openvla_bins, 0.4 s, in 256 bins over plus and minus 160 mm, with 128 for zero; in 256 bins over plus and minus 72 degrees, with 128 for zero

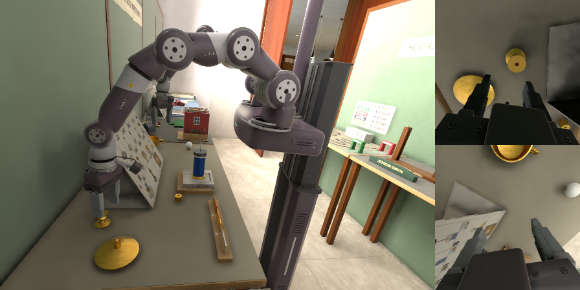R -288 -121 1098, -11 94 33, 63 -19 75, 78. L -320 175 613, -11 94 33, 18 -31 93, 56. Base. Camera 484, 11 -94 -33

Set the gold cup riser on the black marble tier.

128 128 128 128 128 128 212 120 130 136 125 154 138 151 128 128 128
